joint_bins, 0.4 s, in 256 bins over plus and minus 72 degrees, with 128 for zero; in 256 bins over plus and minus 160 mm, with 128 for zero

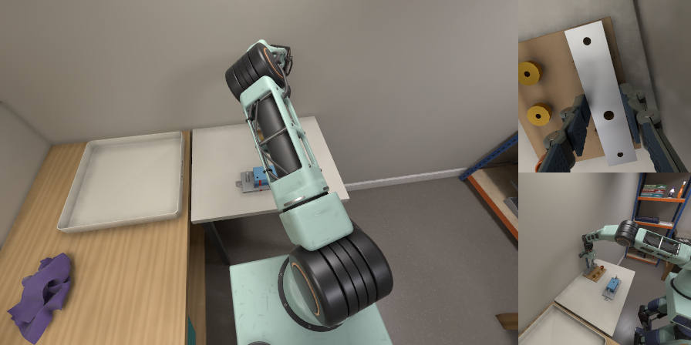R joints -13 71 -41 60 44 64 67, 673 -74 47, -1 -1 -100, 100 -7 -1, 37. Torso joints 409. Base. Camera -9 122 713, 55 -10 -83, -19 -98 0

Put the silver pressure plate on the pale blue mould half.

119 112 123 147 125 129 125 51 128 128 128 128
